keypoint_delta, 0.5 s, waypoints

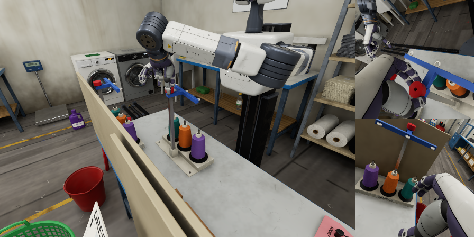R -157 298 932, -8 94 -32, -90 -21 -39, 73, tips 15 3 124, 24 91 126, 6 91 125, -10 40 66, -22 39 59. L -41 221 611, 0 100 0, -9 0 -100, 23, tips 17 -27 124, 24 -66 125, 6 -64 125, -10 -43 56, -22 -42 51. Camera 535, -2 49 87, 100 4 0

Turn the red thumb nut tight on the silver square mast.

R500500500t500500500i500500500m500500500r500500500l501500499 L501499501501501514498501484t496468487i498518494m500513495r500500500l500500500
